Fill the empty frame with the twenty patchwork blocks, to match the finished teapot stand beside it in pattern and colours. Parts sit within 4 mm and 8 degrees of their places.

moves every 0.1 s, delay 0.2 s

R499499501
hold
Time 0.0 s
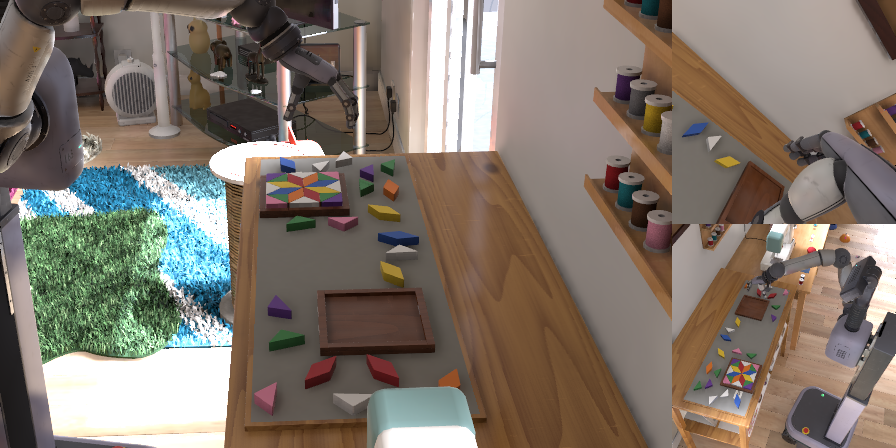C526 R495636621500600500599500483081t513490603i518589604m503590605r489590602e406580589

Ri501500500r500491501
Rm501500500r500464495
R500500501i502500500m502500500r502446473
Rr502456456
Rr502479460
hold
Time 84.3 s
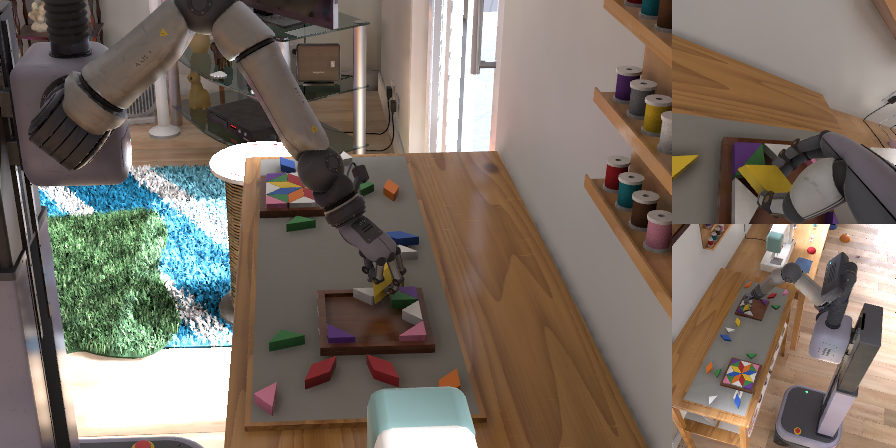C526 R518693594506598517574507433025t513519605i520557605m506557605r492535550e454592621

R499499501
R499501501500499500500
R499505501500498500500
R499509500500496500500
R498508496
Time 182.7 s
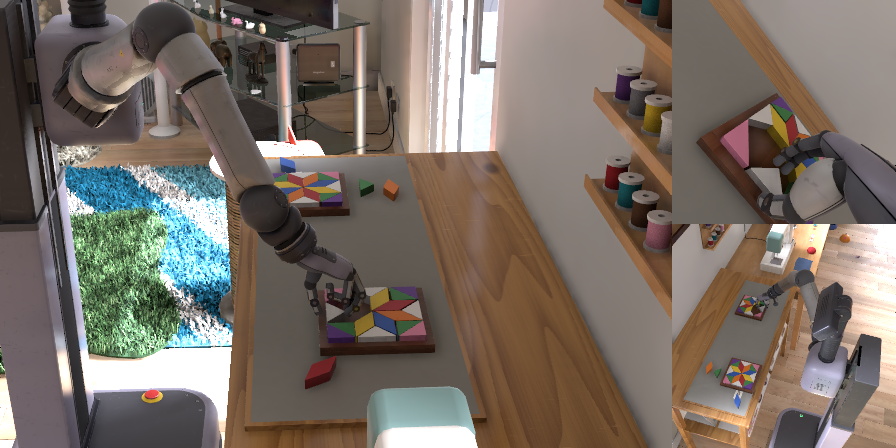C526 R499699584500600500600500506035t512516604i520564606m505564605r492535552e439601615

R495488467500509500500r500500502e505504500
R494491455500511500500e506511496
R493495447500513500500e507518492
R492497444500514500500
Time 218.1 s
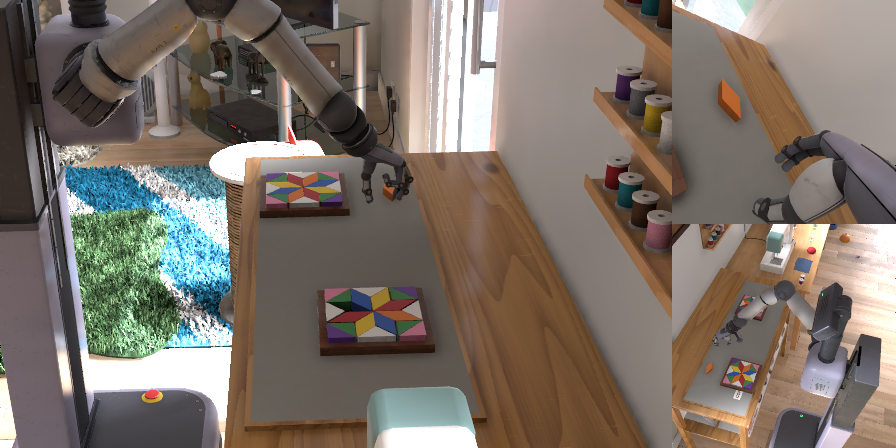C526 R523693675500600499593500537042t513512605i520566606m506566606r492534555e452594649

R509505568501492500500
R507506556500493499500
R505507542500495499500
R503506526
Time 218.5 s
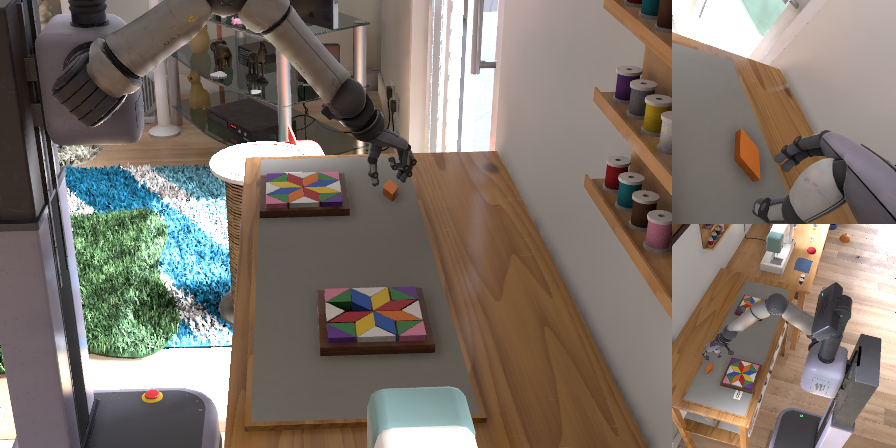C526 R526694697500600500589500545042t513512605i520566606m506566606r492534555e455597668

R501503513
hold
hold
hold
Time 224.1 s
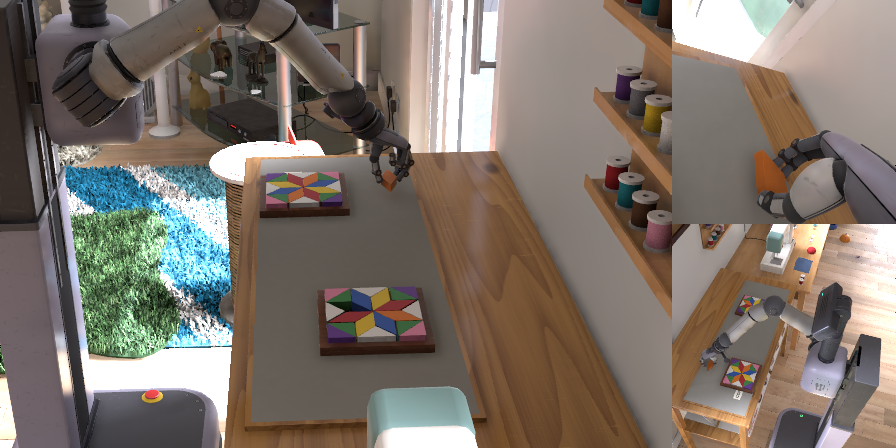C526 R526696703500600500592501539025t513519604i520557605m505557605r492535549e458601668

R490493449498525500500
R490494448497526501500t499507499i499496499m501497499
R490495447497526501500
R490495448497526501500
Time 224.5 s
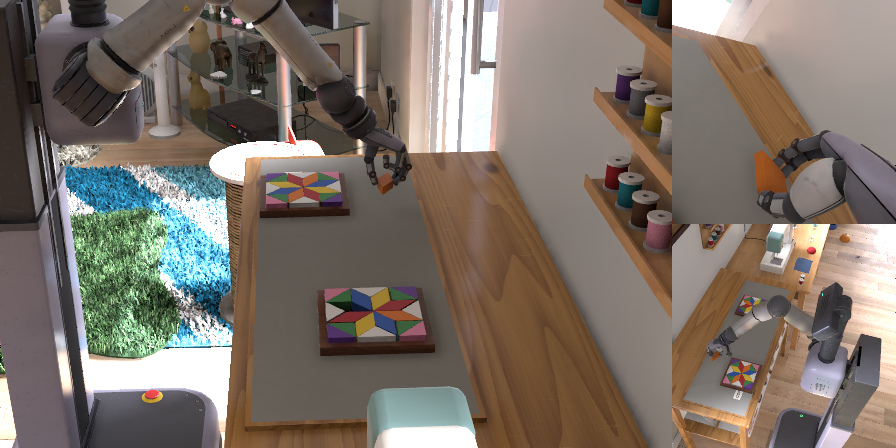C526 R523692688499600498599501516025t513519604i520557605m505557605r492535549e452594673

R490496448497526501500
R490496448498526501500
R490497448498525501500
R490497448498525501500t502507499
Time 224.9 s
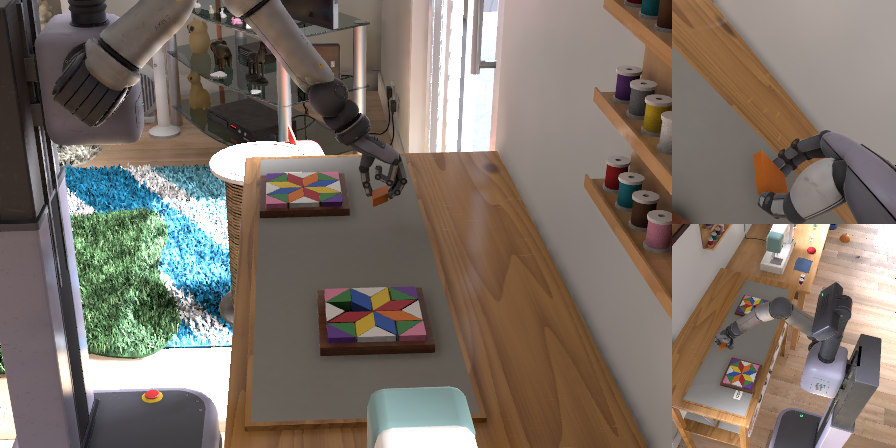C526 R520691672497600496599502488025t512519605i520557605m506557605r492535549e448592677

R490498448498525502500
R489498448498526502500
R489499448498526502500
R489499448498526502500e506503487
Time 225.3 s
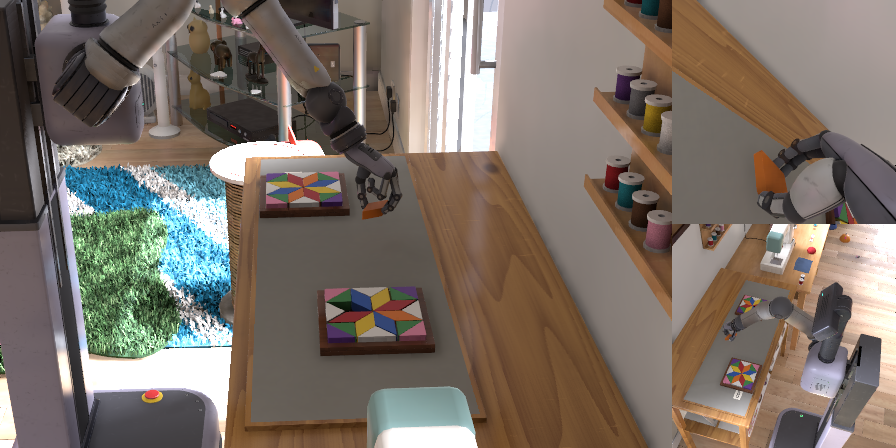C526 R518690655494600495592503462025t513519605i520557605m506557605r492535549e448591677

R490499448498525502500e508504483
R490500448498525502500
R490500447498525502500
R490500448499526502500
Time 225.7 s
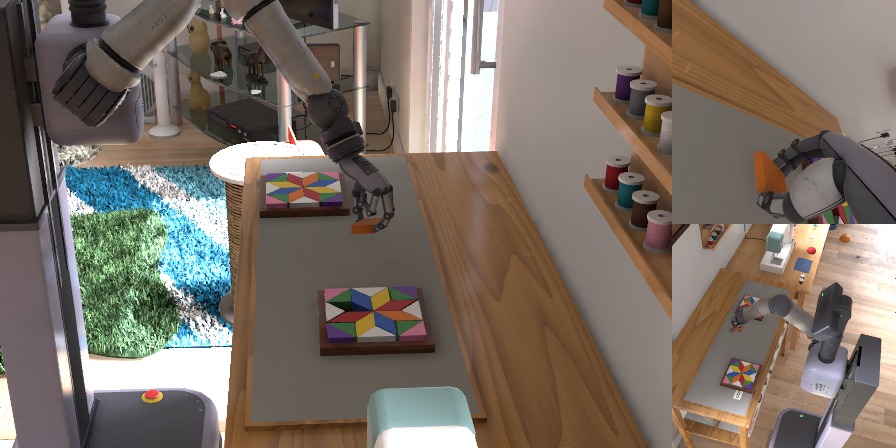C526 R515690639491599496578505438025t513519605i520557605m506557605r492535549e450592673

R489501448499526502500
R489501448499526502500
R489501447499525503500
R490502448499525503500
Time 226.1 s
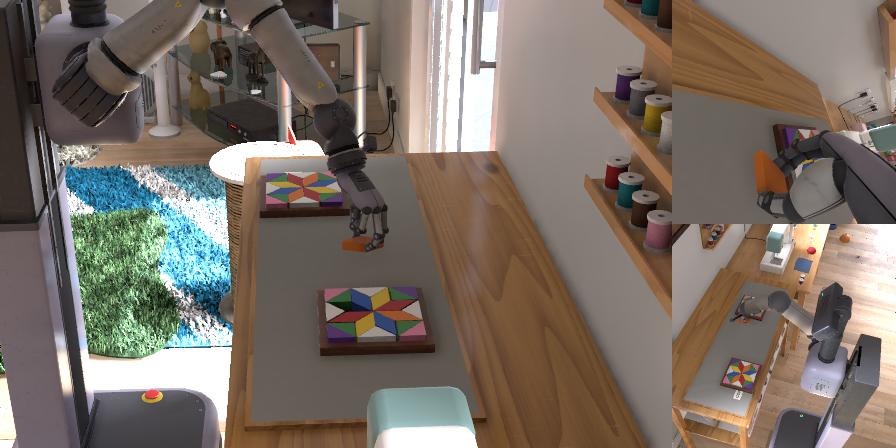C526 R512691622488599498558505419025t513519605i520557605m506557605r492535549e453594667

R490502448500525502500
R489502447500525502500
R489502447500526502500e508518464
R490503452500523502500
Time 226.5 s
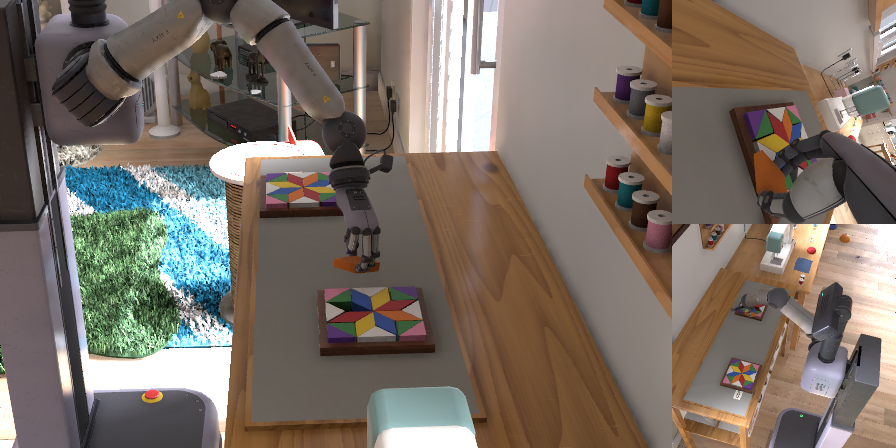C526 R509692606485599501534507406025t513519605i520557605m506557605r492535549e456598659

R491504460500520502500
R493504472500514501500
R496502484
hold
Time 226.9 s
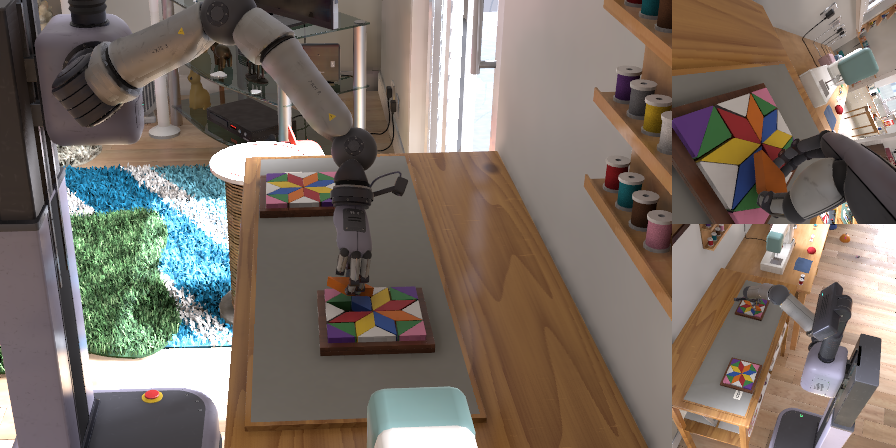C526 R506693591483598506510508401025t513519605i520557605m506557605r492535549e459604648

hold
hold
hold
R499504500499502500500
R499508499499504500500
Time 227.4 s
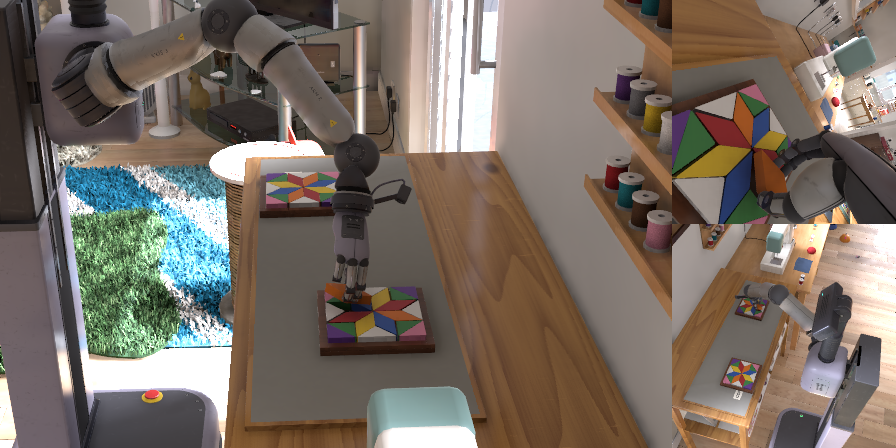C526 R506694588483598507505507400025t513519605i520557605m506557605r492535549e459606645

R502509498
R505505498
R505502498499501498500
R502501500499500496500
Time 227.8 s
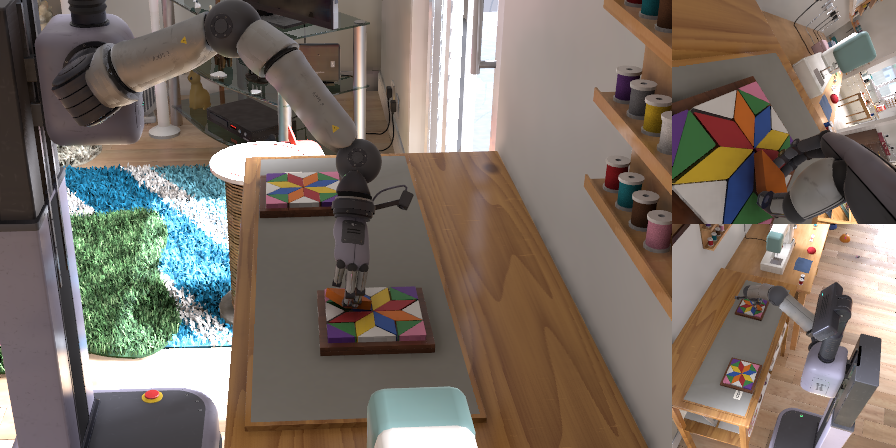C526 R506696588483598506502507400025t513519605i520557605m506557605r492535549e460608645

R499501501497500492500
R496502502496500488500
R495503503495500487500
R495502503496500489500
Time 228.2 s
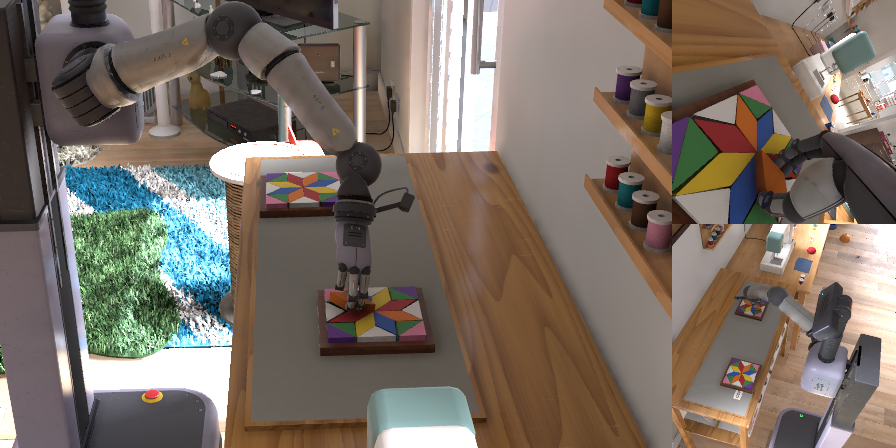C526 R507697587488599505502505400025t513519605i520557605m506557605r492535549e461609646

R496502503497500493500
R497502502
hold
hold
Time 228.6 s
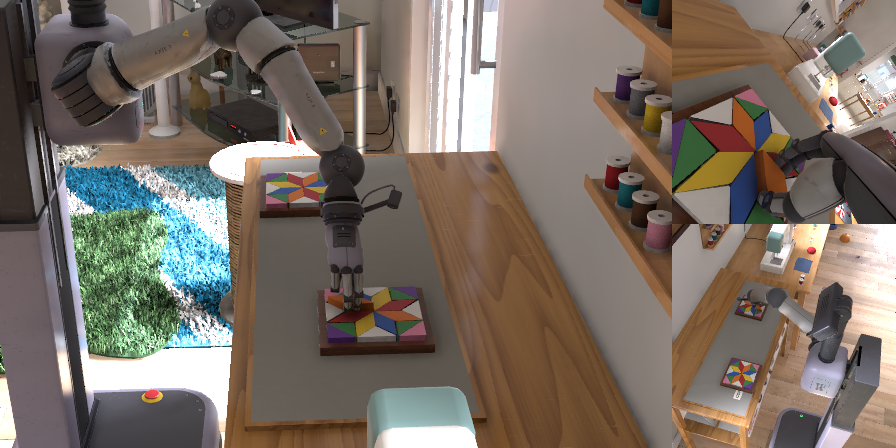C526 R506698588499600501502501400025t513520605i520557605m506557605r492535549e461607650

hold
hold
Rt501504499i500498500m500498500
Rt500501500i500501500m500500501
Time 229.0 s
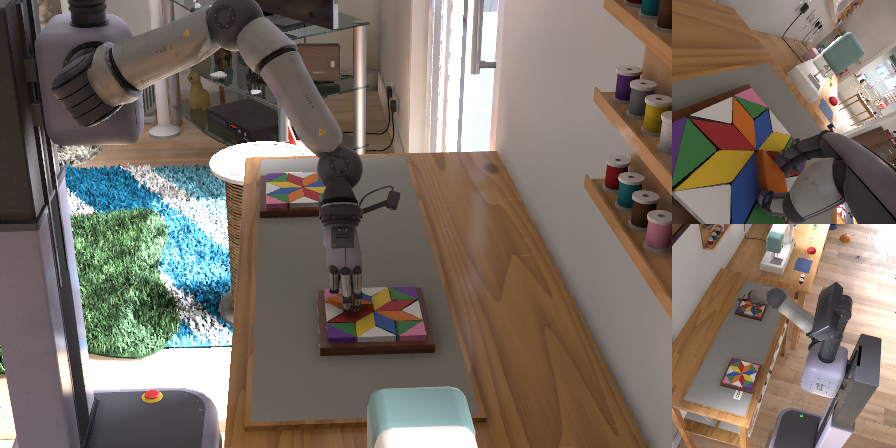C526 R506698588500600500502500400025t513519605i520557605m506557605r492535549e461607651

Rt500499500i500502500m500502500
R499498501t500497500i500503500m500503500
R499497500t500496500i500504500m500505500
R499494500t500494500i500506500m500508500r500500502
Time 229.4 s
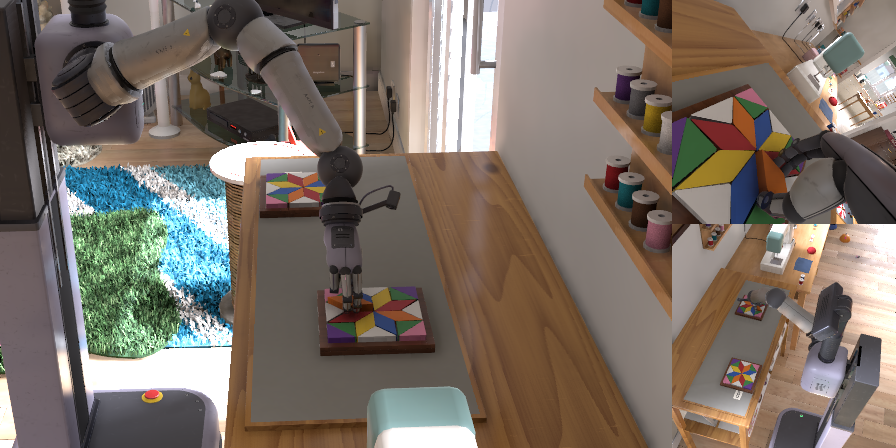C526 R506698588500600500502500400028t513518605i520559605m506558606r492535549e461607651

R499490500t500496500m500506500r500499504
R498485500r500499504
R495481497500499500500i500502500m499501500r500499504
R491476493500498500500
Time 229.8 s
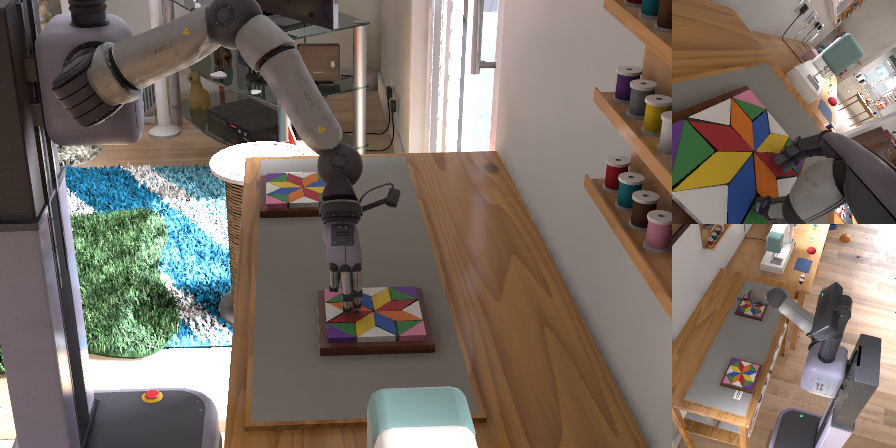C526 R506696588500600500502500400039t513513605i520564605m506566606r492534552e461606651

R485469487500496500500
R480462483500495500500
R477458480500494500500
R477459481500494500500
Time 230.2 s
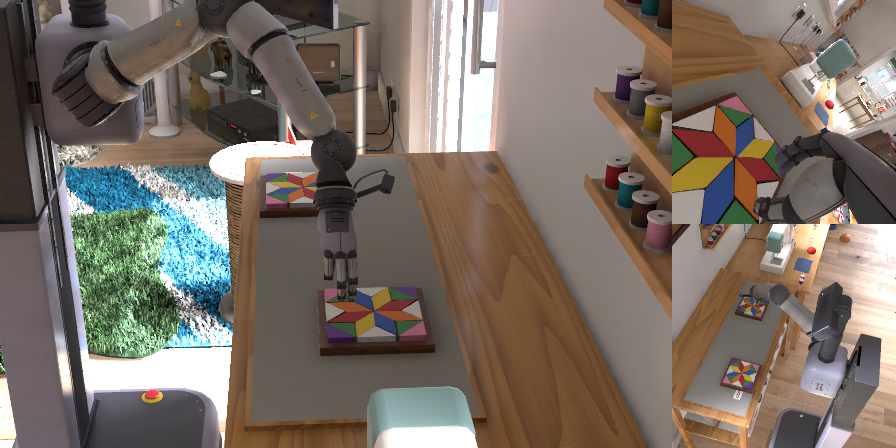C526 R503689585500600500505500400040t513513605i520566605m505566606r492534555e458601650

R480466484
R485474488500497500500
R491484493499498500500
hold
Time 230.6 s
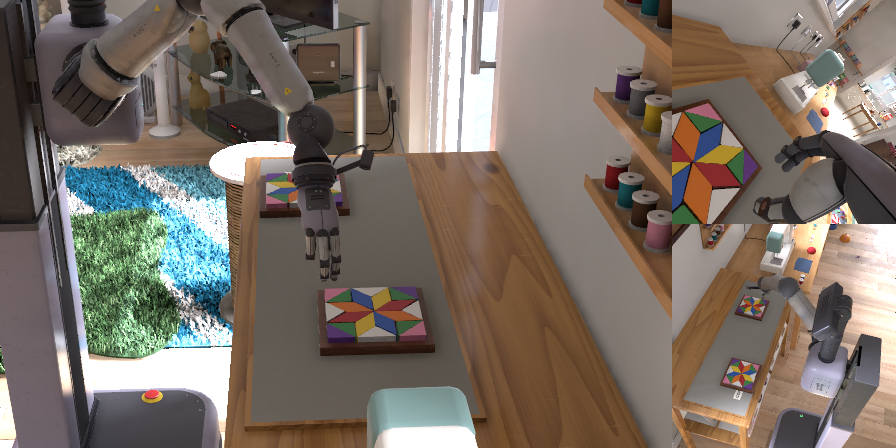C526 R497677579500600501510501401040t513513605i520566605m505566606r492534555e450591646

hold
hold
hold
hold
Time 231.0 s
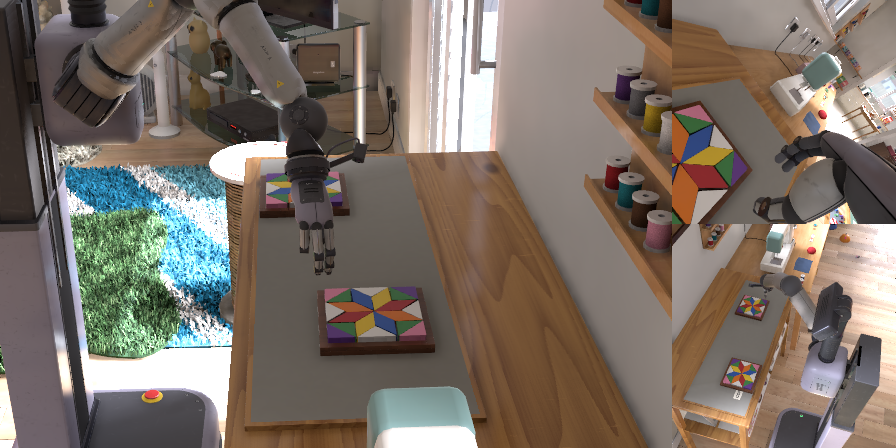C526 R495675578500600500512500401040t513513605i520566605m505566606r492534555e447589646

hold
hold
R500498502
hold
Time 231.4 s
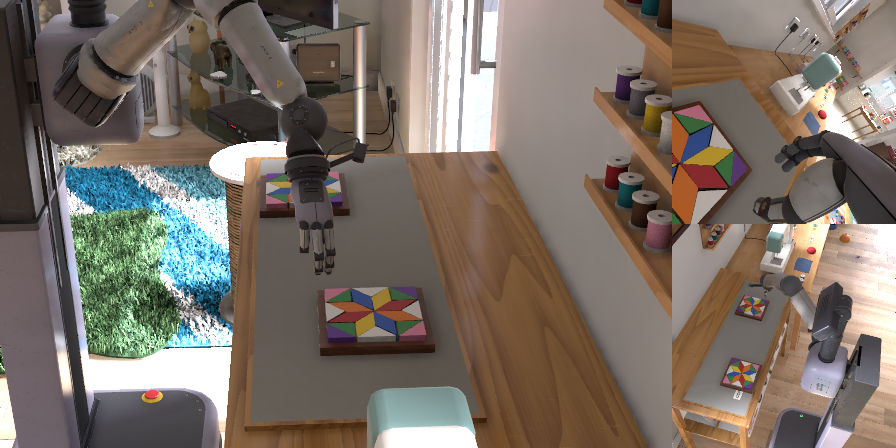C526 R495674578500600500512500401040t513513605i520566605m505566606r492534555e447589646

hold
hold
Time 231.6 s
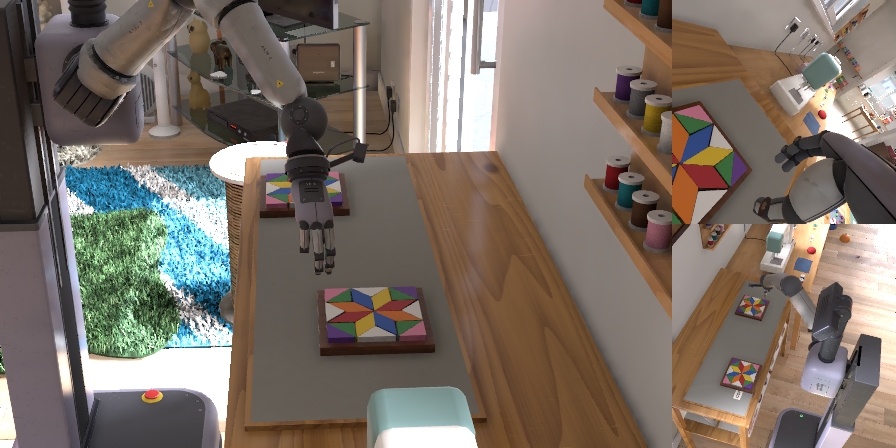C526 R495674578500600500512500401040t513513605i520566605m505566606r492534555e447589646

R499499501
hold
hold
hold
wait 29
done
